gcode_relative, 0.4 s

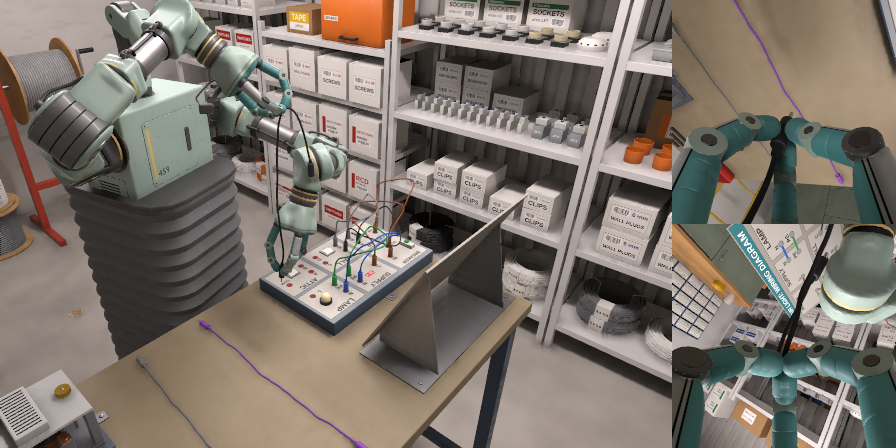R 482 -59 546, 70 31 -64, -46 89 -7, 0, tips 0 -9 134, 7 4 134, -6 4 134. L 472 -91 200, -11 -42 -90, 22 87 -44, 7, tips 0 10 145, 11 -6 146, -11 -5 146. Base. Camera 1012 -833 841, -41 76 -50, 88 47 -1

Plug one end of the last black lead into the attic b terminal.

T1 G91 G1 X-1.6 Y0.9 Z-5.4 A0.1 B0.1 C1.0 S0.0
T2 G91 G1 X-3.9 Y7.7 Z-0.4 A0.0 B0.1 C0.5 S8.8
